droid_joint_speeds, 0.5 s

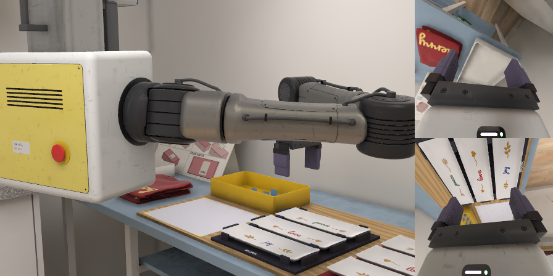R joints 80 76 -75 131 92 -95 -16, 370 -341 198, 0 0 -100, -95 31 0, 94. L joints 79 82 -68 115 93 -100 34, 407 449 236, 0 0 -100, 0 100 0, 94. Torso joints 375. Base. Camera -752 -802 475, 83 53 -17, 53 -85 -1

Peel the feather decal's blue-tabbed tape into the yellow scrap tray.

done
